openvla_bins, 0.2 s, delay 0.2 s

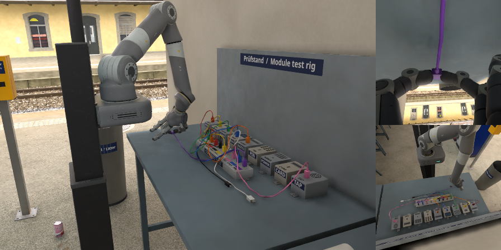R -92 43 1676, -28 64 72, -91 6 -40, 11, tips 0 -21 156, 30 104 173, 0 13 160, -30 105 172. Base. Camera 554, -3 -96 -28

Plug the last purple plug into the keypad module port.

128 128 128 129 128 128 0 128 124 131 128 128 128 128 134 133 128 127 128 128 128 128
